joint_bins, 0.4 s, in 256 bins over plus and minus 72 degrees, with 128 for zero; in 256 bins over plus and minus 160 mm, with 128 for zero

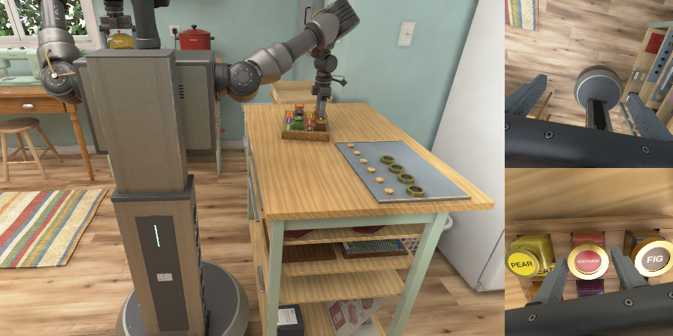R joints -31 123 3 95 -55 26 24, 426 -610 927, 0 0 -100, -100 2 0, 59. L joints 145 16 -133 83 -77 54 142, 536 236 1181, 0 0 -100, 0 -100 0, 110. Torso joints 662. Base. Camera -893 -234 1390, 87 -5 -49, -6 -100 1

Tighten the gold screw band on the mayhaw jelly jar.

128 130 125 129 131 129 109 88 128 128 128 128 128 128 128 255 128 128 128 128
